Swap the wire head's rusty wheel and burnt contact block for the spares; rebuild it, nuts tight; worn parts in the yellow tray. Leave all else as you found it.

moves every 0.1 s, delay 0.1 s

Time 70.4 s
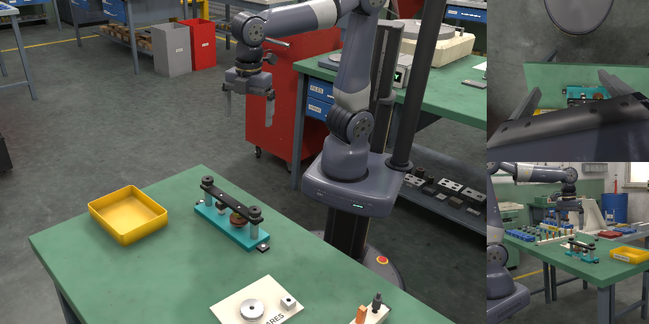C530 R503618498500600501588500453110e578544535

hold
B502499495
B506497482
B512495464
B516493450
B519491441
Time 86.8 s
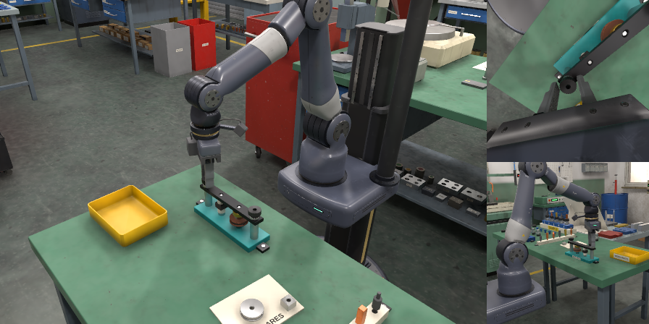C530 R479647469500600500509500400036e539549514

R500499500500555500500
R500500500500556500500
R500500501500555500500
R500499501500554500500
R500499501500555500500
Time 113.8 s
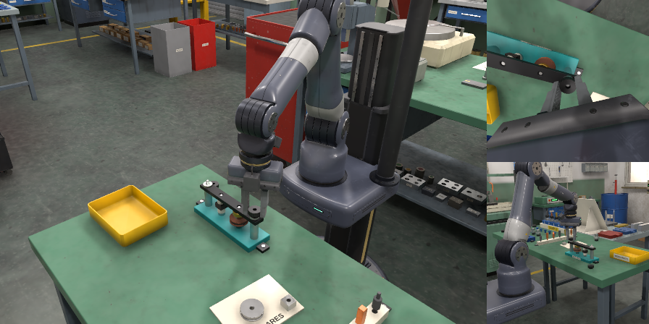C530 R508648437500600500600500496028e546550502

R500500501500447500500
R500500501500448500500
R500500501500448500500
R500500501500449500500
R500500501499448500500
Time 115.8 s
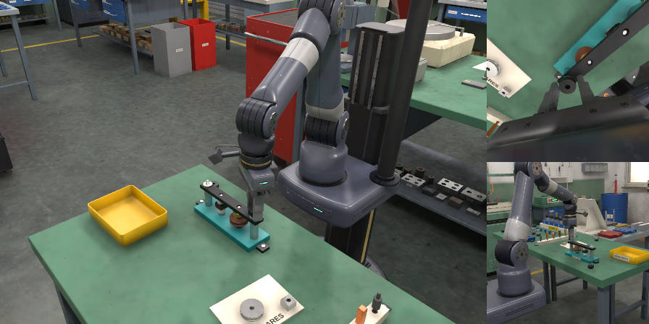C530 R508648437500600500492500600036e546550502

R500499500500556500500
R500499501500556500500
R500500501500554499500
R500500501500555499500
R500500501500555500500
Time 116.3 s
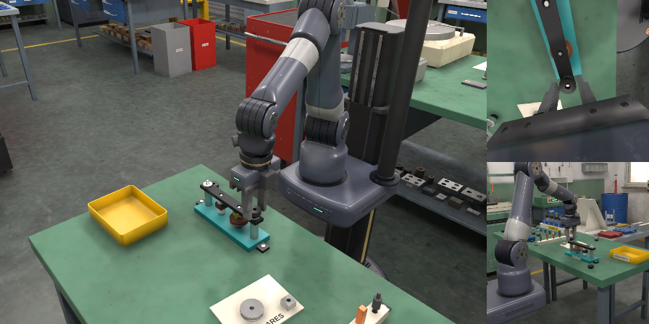C530 R508648437500600500576500565036e546550502

R500499501500556500500
R500499501500555500500
R500499501500556500500
R500500501500554500500
R500500501500555500500
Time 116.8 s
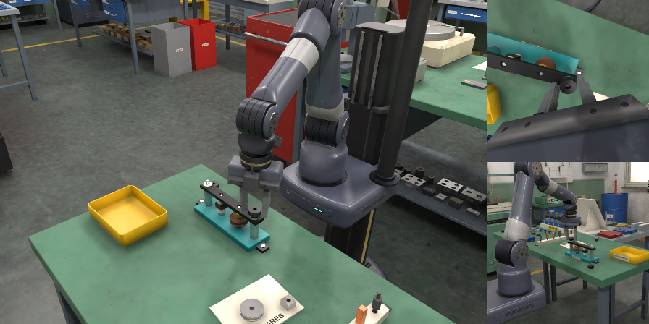C530 R508648437499600500590501457036e546550502

R500500500500556500500
R500499500500556500500
R500499501500555500500
R500499501499555500500
R500499501499555500500
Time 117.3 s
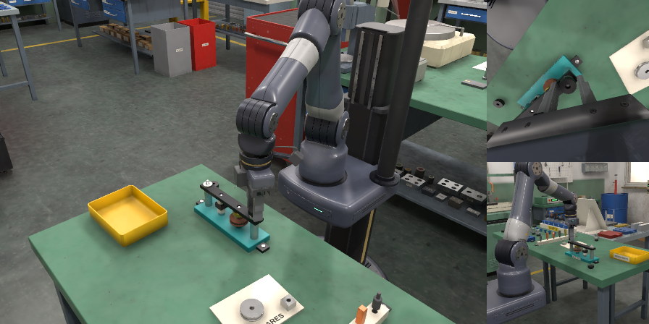C530 R508648437499600501517501402036e546550502

R500500501500555500500
R500500501500554499500
R500499501500555500500
R500499501500555500500
R500500501500556500500
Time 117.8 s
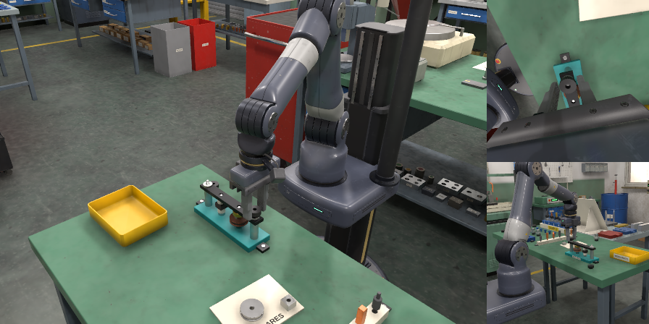C530 R508648437500600501424500435036e546550502

R500500501500555500500
R500499501500555500500
R500499501500551500500
R500499501500531500500
R500500500500510500500
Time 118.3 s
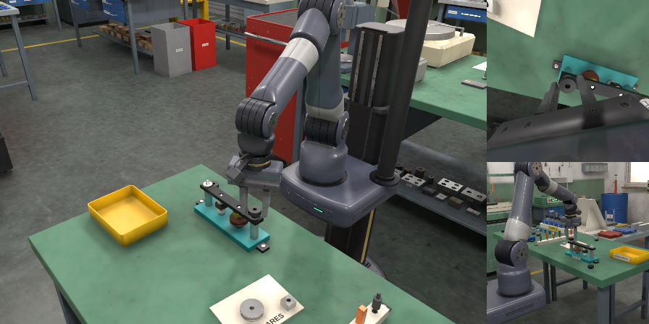C530 R508648437500600500405500530036e546550502

hold
R500500501500500500464
hold
R500499501
hold
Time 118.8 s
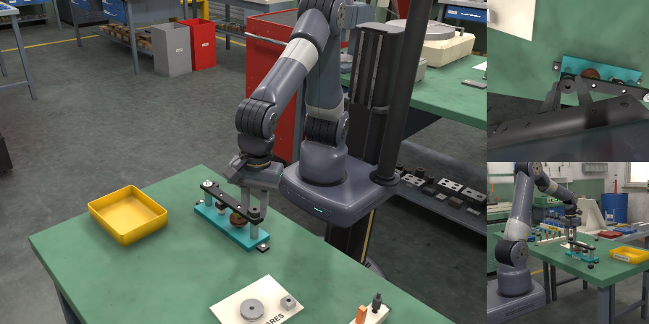C530 R508648437500600501405500532029e545550502

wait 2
R500499501499477500500
R500499501499453500500
R500499501500445500500
R500499501500446500500
R500499501500444500500
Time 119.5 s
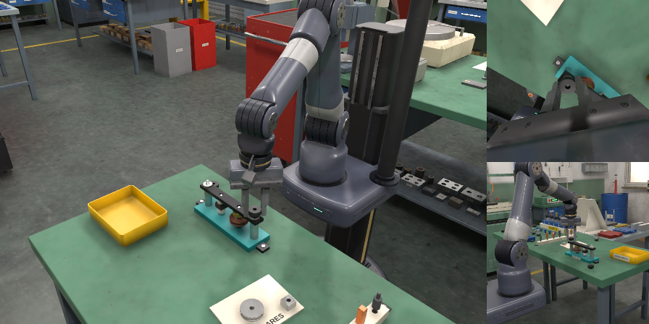C530 R508648437500600500406500467029e546550502

R500499501500445500500
R500499501499445500500
R500499501499445500500
R500499501500445500500
R500499501500445500500
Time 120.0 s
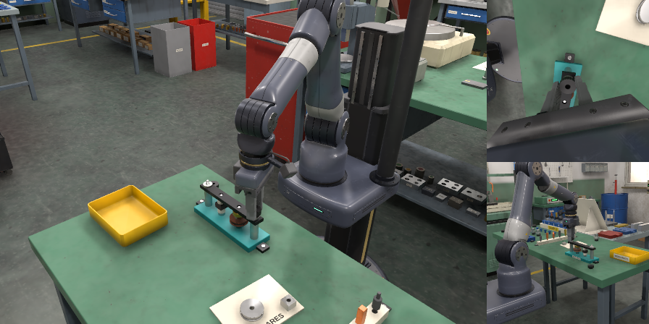C530 R508648437500600500472500404029e545550502

R500499501499444500500
R500499501499445500500
R500499501499445500500
R500499501499445500500
R500499501499444500500
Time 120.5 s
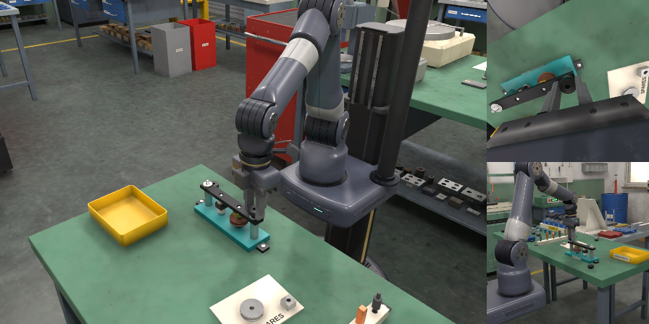C530 R508648437500600500576500435029e546550502

R500499501500445500500
R500499502500446500500
R500499502500445500500
R500499502500445500500
R500499502500444500500
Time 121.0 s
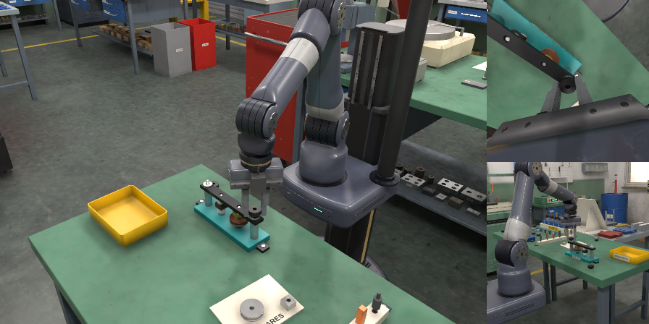C530 R508648437500600500597500523029e546550502

R500499502500445500500
R500499501500445500500
R500499501500445500500
R499499501500445500500
R499499501500445500500
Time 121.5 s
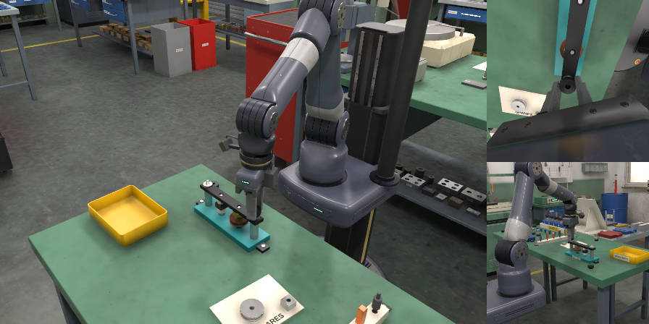C530 R508648437500600500518500598029e546550502

R499499501500446500500
R499499501500446500500
R499499501500448500510
R499499501500468500507
R500499501500488500500
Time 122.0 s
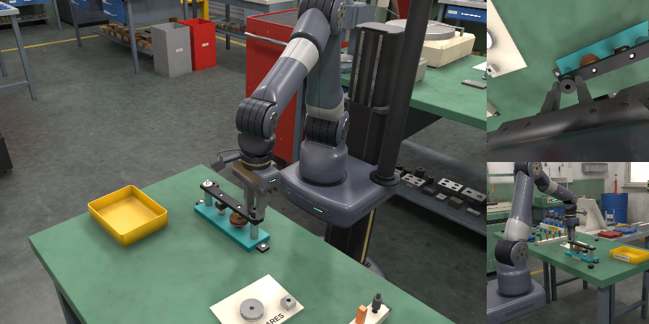C530 R508648437500600500434499575034e546550502

hold
R500500501500504500500
R500500501500523500500
R500499501500544500500
R500499501499553500500
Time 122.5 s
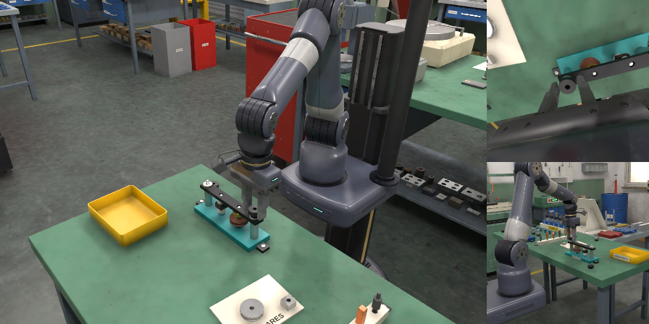C530 R508648437500600501437499578036e546550502

R500499501499554500500
R500500501500555500500
R500500501500555500500
R500500500500556499500
R500499501500555499500
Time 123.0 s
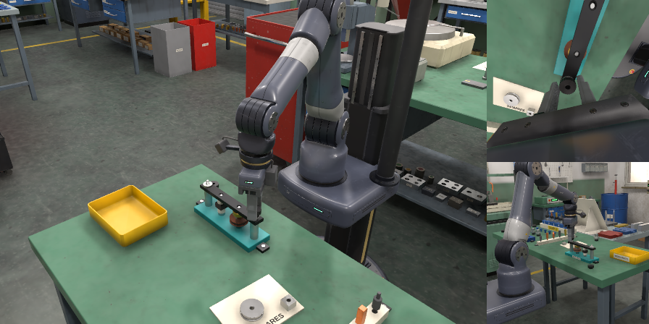C530 R508648437499600500544500590036e546550502

R500499501500554500500
R500499501500554500500
R500500501500555500500
R500500501500556500500
R501499501500555500500
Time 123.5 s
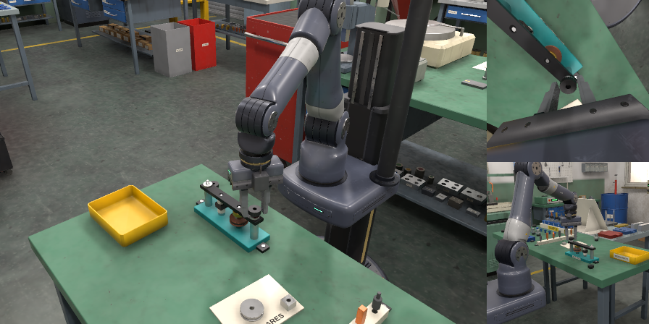C530 R508647437500600500598500517036e546550503

R500499501500555499500
R500500501500555499500
R500500500500556500500
R500499500500556500500
R500499501500555500500
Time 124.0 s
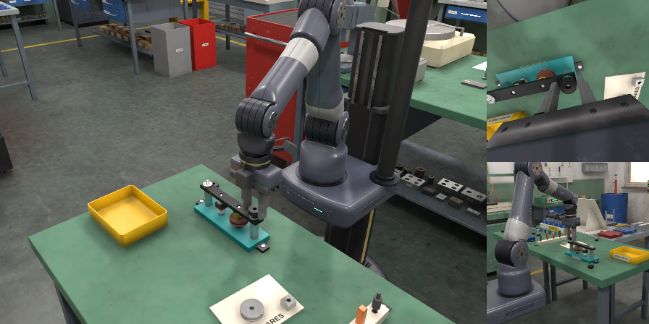C530 R508648437500600500564500423036e546550502

R500500501500554500500
R500500501500555500500
R500499501500555500500
R500499501500555500500
R500499501500555500500
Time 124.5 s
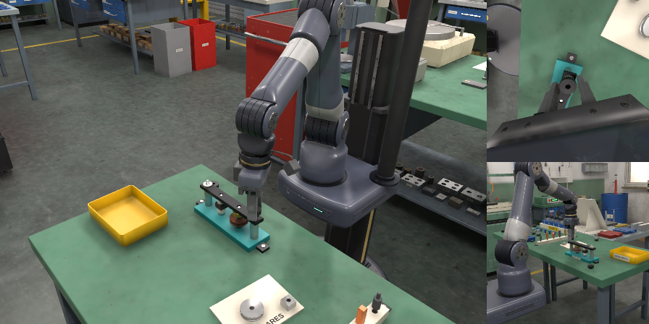C530 R508647437500600501456500410036e546550502

R500500501500555500500
R500500501500555500500
R500499501500556500500
R500499501500556500500
R500499500500551500500
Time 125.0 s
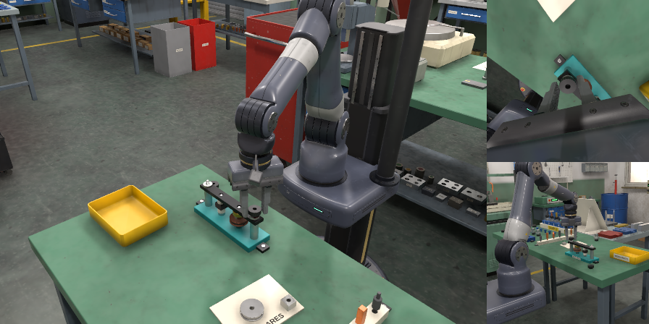C530 R508647437500600501401500483036e546550502

R500500501500531501500
R500500501500512501500
hold
R500499501500500500465
hold
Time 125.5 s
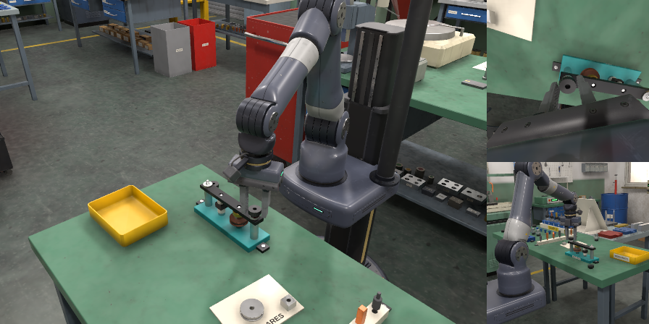C530 R508647437499600500405499532036e546550502

hold
hold
hold
hold
R500499501500476500500
R500499501500453500500
